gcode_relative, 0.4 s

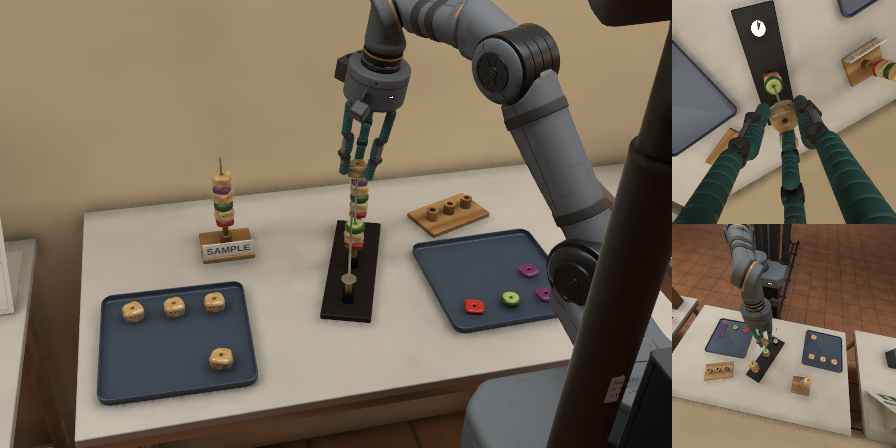R 630 201 235, 11 12 -99, -18 98 9, 35. Base. Camera -481 524 939, 79 -20 -58, -23 -97 2

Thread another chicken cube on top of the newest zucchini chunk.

G91 G1 X-2.0 Y0.5 Z-33.3 A0.0 B0.0 C0.0 S28.2
